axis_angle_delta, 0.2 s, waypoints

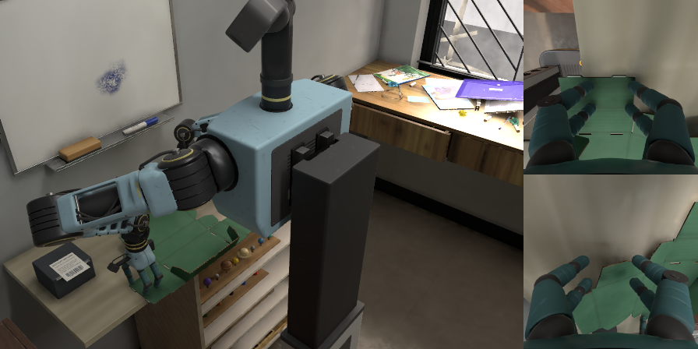R 532 -132 915, -9 18 -98, -100 -1 9, 56, tips 19 -36 131, 19 36 131, -19 36 131, -19 -36 131. L 364 189 867, 0 0 -100, 100 0 0, 45, tips 19 30 131, 19 -30 131, -19 -30 131, -19 30 131. Base. Camera -526 713 1865, 55 -63 -55, -76 -65 0

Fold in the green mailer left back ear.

right position: -0.6 0.1 -2.1; rotation: -0.05 0.99 0.10 5.0; gripper: 5.6; thumb: 0.0 0.0 0.0; index: 0.0 0.0 0.0; middle: 0.0 0.0 0.0; ring: 0.0 0.0 0.0
left position: 0.0 0.1 -0.7; rotation: -0.99 0.15 0.05 0.2; gripper: 4.5; thumb: 0.0 0.0 0.0; index: 0.0 -0.1 0.0; middle: 0.0 -0.2 0.1; ring: 0.0 0.2 0.1
